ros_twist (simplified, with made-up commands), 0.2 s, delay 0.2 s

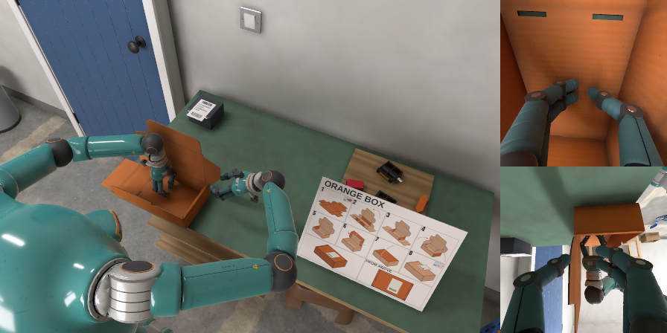R 508 -158 141, 1 82 -57, -100 2 1, 36, tips 0 -27 145, 12 26 146, -12 26 146. L 472 53 20, -5 -8 -100, 100 -3 -5, 13, tips 0 15 145, 12 -15 147, -12 -15 147. Base. Camera -98 -562 1161, 56 27 -79, 44 -90 1

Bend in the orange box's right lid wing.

right_twist: {linear: {x: -0.108, y: 0.032, z: -0.004}, angular: {x: 0.00, y: 0.00, z: 0.00}}
right_gripper: {position: 0.036}
right_thumb: {thumb_x: 0.000, thumb_y: 0.000, thumb_z: 0.000}
right_index: {index_x: 0.000, index_y: 0.000, index_z: 0.000}
right_middle: {middle_x: 0.000, middle_y: 0.000, middle_z: 0.000}
left_twist: {linear: {x: 0.000, y: 0.000, z: 0.000}, angular: {x: 0.00, y: 0.00, z: 0.00}}
left_gripper: {position: 0.019}
left_thumb: {thumb_x: 0.000, thumb_y: 0.006, thumb_z: 0.002}
left_index: {index_x: 0.000, index_y: 0.000, index_z: 0.000}
left_middle: {middle_x: 0.000, middle_y: 0.000, middle_z: 0.000}
cmd_vel: {linear: {x: 0.000, y: 0.000}, angular: {z: 0.00}}
